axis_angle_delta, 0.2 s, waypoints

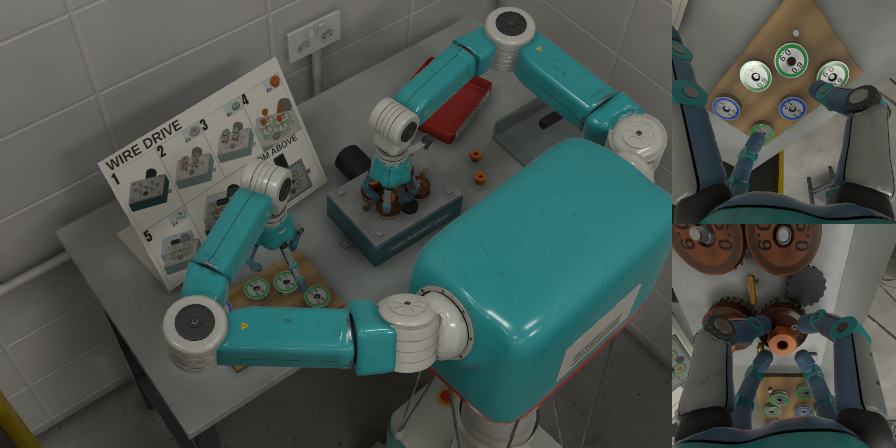R 363 11 119, 0 1 -100, -65 76 1, 35, tips 0 -24 123, 25 0 123, 0 24 123, -24 0 123. L 388 276 142, 0 0 -100, -9 -100 0, 60, tips 0 37 124, 93 0 111, 0 -36 123, -92 0 112. Base. Camera -376 769 1453, 46 -38 -80, -66 -75 -1

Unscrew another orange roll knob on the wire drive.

right position: 0.0 -0.1 -0.1; rotation: 0.02 -0.18 0.98 1.3; gripper: 2.7; thumb: 0.0 0.4 0.0; index: -0.5 0.0 0.0; middle: 0.0 -0.4 0.0; ring: 0.4 0.0 0.0
left position: -0.1 0.1 0.0; rotation: 0.26 -0.29 0.92 0.4; gripper: 6.0; index: 0.3 0.0 -0.3; middle: 0.0 0.0 0.0; ring: -0.4 0.0 -0.4
